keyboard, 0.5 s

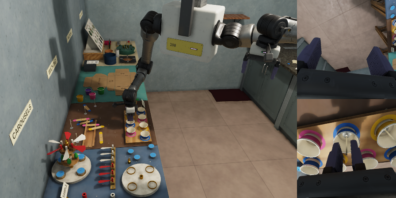R -94 922 1252, 0 100 0, -12 0 99, 19. L 432 373 824, 0 100 0, -88 0 47, 94. Base. Camera 1000, 1 53 85, 100 -3 0

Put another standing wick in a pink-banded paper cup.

R> a16 r26 s7
